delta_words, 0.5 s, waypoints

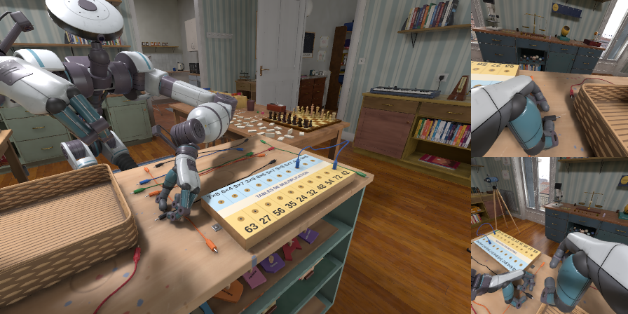R -259 129 379, 28 88 39, 81 0 -58, 11, tips 24 36 133, 26 81 135, 8 54 93. L -190 364 445, -48 77 -43, -69 -2 72, 11, tips 24 -36 133, 26 -80 135, 9 -54 92. Camera 372, -1 41 91, 100 2 0

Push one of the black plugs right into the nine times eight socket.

R right 0 close 1t500500500i500500500m500500500 L left 1 down 4 near 1 tipaway 0t500501500i500500500m500500500
